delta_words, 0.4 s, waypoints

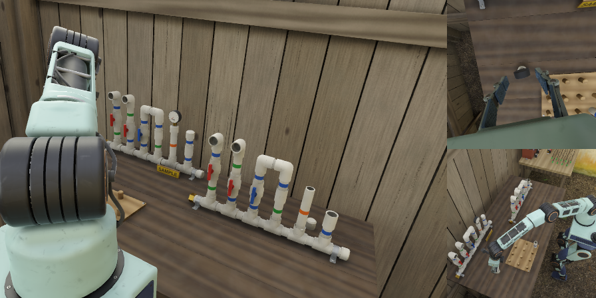R -462 434 974, 5 99 13, 97 -2 -24, 71. Base. Camera 564, 5 37 93, 99 -12 0

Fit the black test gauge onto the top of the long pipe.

R down 56 near 1 tipaway 0
